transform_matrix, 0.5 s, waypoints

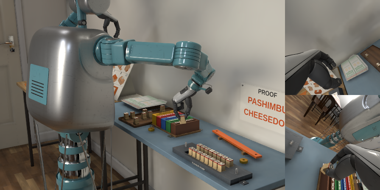R 371 -326 108, 16 11 -98, -77 63 -6, 5, tips 15 33 124, 17 60 125, 7 45 63. L 412 250 429, 0 0 -100, -100 0 0, 39, tips 15 -19 124, 24 -74 125, 6 -74 125. Base. Camera -729 -1403 589, 61 75 -24, 77 -64 -3
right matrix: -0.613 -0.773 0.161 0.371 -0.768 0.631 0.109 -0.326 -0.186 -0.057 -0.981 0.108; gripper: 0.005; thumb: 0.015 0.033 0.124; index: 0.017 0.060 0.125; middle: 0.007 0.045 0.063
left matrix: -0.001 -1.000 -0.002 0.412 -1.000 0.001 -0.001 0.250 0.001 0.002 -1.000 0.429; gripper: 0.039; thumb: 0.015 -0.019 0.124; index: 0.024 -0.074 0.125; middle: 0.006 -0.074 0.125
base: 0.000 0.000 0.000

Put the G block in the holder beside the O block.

right matrix: -0.260 -0.958 0.119 0.276 -0.949 0.276 0.150 -0.445 -0.177 -0.074 -0.981 0.107; gripper: 0.000; thumb: 0.018 0.050 0.119; index: 0.019 0.044 0.119; middle: 0.007 0.044 0.063
left matrix: -0.001 -1.000 -0.001 0.412 -1.000 0.001 0.000 0.250 0.000 0.001 -1.000 0.429; index: 0.024 -0.073 0.126
